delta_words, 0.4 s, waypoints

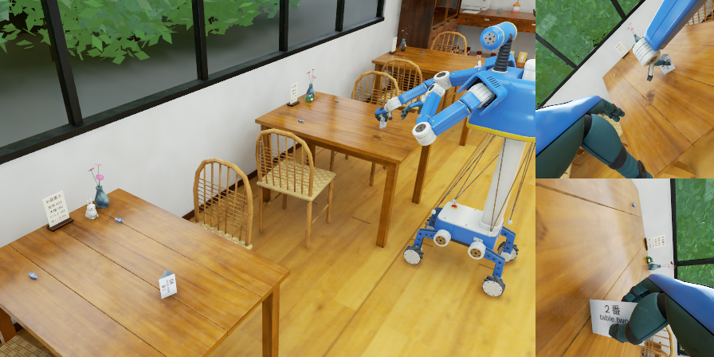R 795 1179 2898, 34 82 46, -81 0 59, 27, tips 15 24 125, 21 65 126, 4 68 126. L 868 1011 2496, 0 100 0, 81 0 -59, 96, tips 15 12 123, 21 -106 124, 4 -106 125. Base. Camera 1235, 0 49 87, 100 0 0

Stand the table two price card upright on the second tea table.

R right 0 tipaway 0 close 16t500509498i500494499m500496499 L right 0 B500500500
